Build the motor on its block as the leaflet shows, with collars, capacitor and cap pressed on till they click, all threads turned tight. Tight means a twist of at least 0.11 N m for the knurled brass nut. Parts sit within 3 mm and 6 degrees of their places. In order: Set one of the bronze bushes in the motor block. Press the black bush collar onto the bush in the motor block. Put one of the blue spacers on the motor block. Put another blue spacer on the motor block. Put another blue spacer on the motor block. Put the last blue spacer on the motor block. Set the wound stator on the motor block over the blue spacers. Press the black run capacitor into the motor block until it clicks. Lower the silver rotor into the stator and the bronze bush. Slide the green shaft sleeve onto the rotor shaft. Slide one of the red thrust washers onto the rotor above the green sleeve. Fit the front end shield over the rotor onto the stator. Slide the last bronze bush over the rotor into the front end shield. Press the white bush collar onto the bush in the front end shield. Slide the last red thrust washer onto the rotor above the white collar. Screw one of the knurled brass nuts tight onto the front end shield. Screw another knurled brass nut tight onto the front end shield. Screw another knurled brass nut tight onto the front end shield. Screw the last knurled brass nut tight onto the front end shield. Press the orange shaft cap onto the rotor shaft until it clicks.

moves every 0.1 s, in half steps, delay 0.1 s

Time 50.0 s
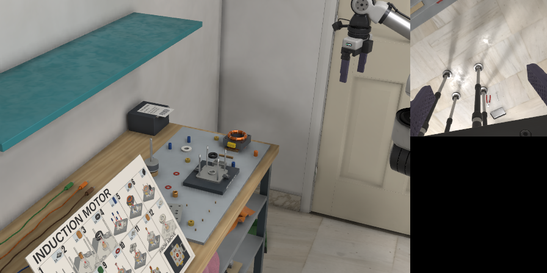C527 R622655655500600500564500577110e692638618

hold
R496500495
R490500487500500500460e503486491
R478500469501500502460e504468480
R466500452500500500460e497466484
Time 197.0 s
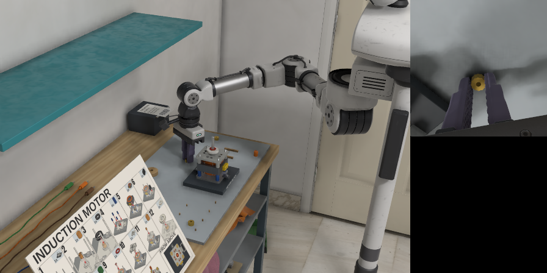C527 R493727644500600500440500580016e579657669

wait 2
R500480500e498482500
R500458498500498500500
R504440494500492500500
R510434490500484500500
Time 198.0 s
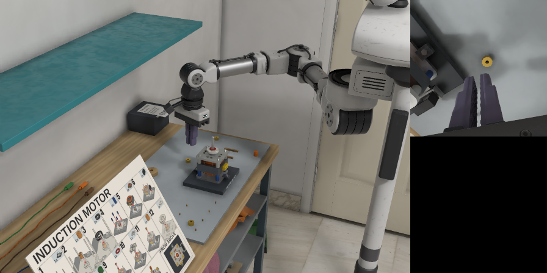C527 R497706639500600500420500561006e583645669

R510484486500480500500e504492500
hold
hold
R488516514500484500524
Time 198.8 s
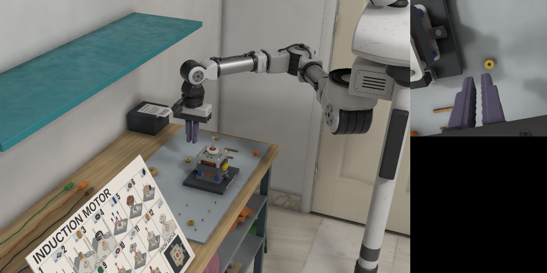C527 R495711641500600500404500529023e580650669

R494552508
R500532500
R500514500
hold
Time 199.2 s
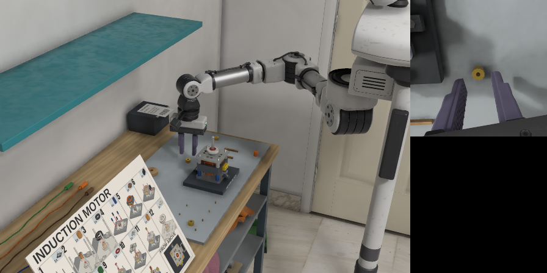C527 R493721643500600500402501522030e579654669

hold
R500500500
hold
R500504500
R500518500
R502532500
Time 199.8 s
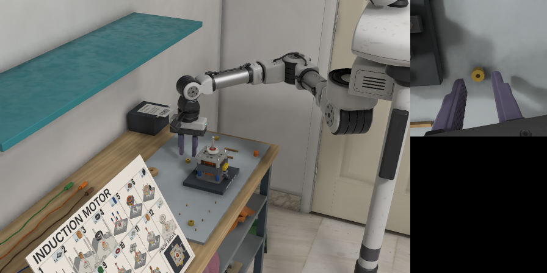C527 R493722643500600500403500522030e579655669

R502530500
R500518500
R500508500
hold
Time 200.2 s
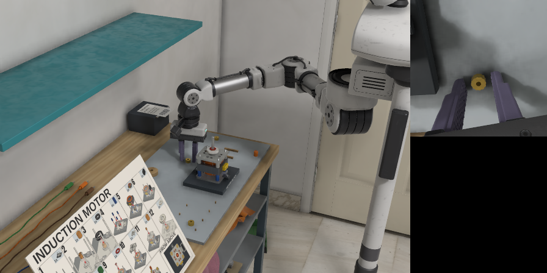C527 R493727643500600500403500522030e579658669

R500500500500500502500
R500500500500500502478
hold
hold
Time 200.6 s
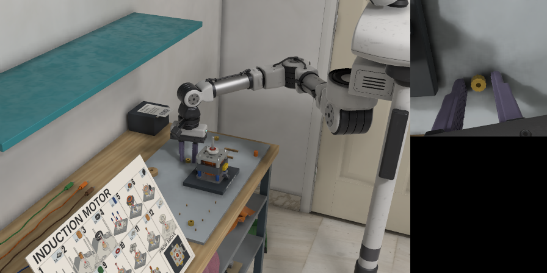C527 R494727643499600500403499522030e580658669

hold
hold
hold
hold
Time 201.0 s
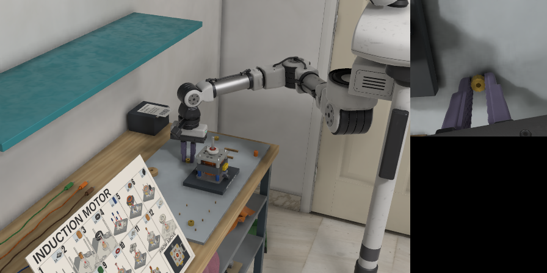C527 R494727643499600500403500522016e580658669

hold
R500476500e498480500
R500450498e500464502
R506424494502496498500
R512412486500492498500
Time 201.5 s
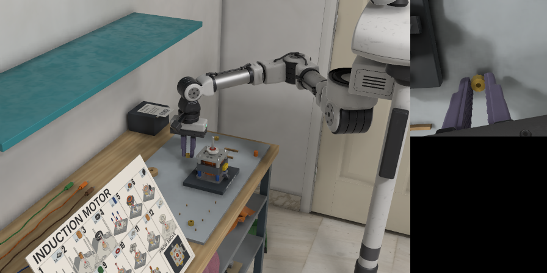C527 R494718642500600500402500521016e580652669

R522404474500486500500
R532412460500480500500e516456500
R540434450500474500500e518462500
R544458446500470498500e516474500
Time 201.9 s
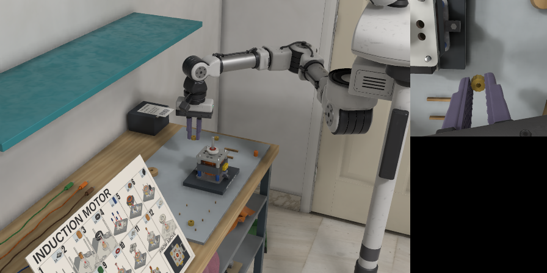C527 R500700635499600501400499507016e583643669

R542478448500472498500e516486502
R538492454500476500500
R528504466498482500500
R516510480498488498500
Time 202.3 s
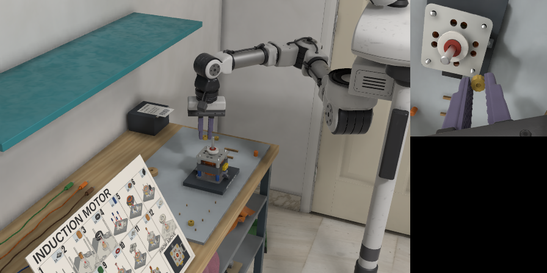C527 R508697625499600501401499489016e586642670

R506514492
R502514496
R500512500
R498508500
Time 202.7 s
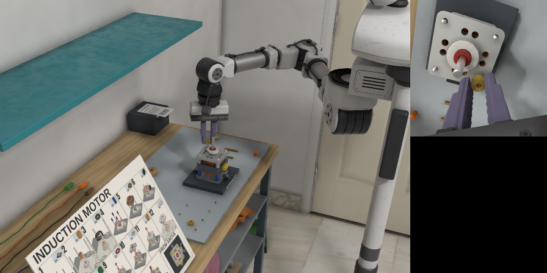C527 R509700624500600500401500487016e586644670

hold
hold
hold
R500502510
R500504518
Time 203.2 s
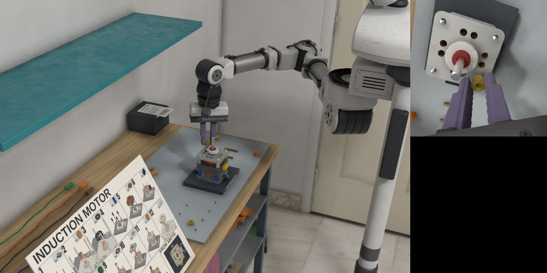C527 R508700624500600500401500487016e586644670

R500508514
R500512506
R500514500
R500510500
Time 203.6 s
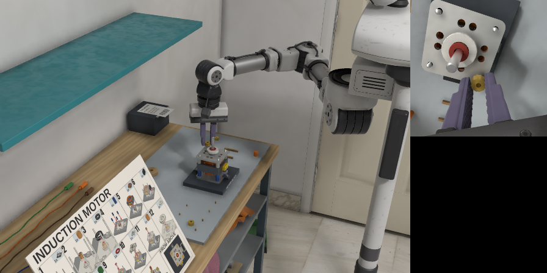C527 R508703626500600500401500487016e587646670

R500506500
R500504500
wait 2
R500504500500550500500e504488500
R500504500500600500500
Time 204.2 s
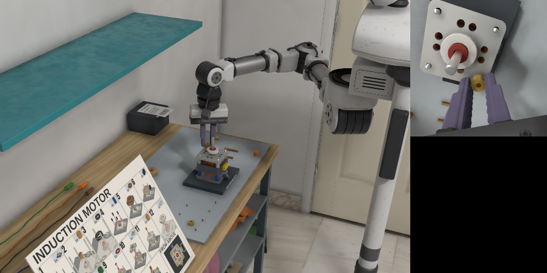C527 R508703626500600500400500491016e587645670

R500504500500620500500e500486498
R500504500500622500500
R500504500500622500500e500484498
R500504500498622500500
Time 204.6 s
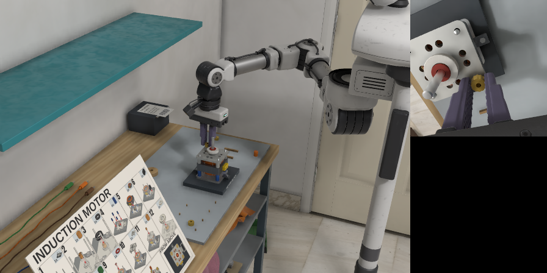C527 R508703626500600500428500570016e587642670

R500504500498624500500e504480498
R500504500498624500500
R500504500500622500500e498480496
R500504500500622498500
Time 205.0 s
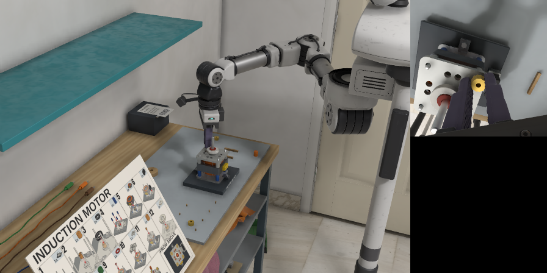C527 R508703626499600500509500600016e588638669

R500504500498624500500e498478494
R500504500498624500500
R500504500498622500500e500476494
R500504500498622498500
